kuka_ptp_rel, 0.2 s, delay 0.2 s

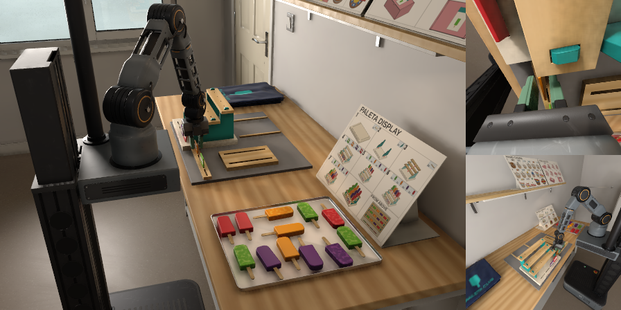R joints -52 42 119 0 19 142, 295 302 55, 0 0 -100, 100 1 0, 22. Torso joints 579. Base. Camera 67 -1210 775, 21 87 -45, 97 -25 -1

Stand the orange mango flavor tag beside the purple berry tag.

GRIP(0.1)
